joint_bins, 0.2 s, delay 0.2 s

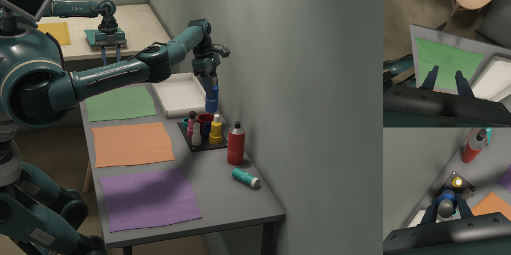R joints 98 5 -97 50 -95 92 -86, 619 -82 172, 16 -21 -96, -77 -64 1, 41. L joints 83 76 -84 100 -77 87 -77, 416 371 121, -5 -25 -97, 98 -17 -1, 42. Torso joints 317. Base. Camera -115 -1473 947, 37 78 -50, 91 -42 2

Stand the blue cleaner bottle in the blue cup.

122 128 126 128 125 122 130 69 128 128 128 128 128 128 128 97 128 128 128 128
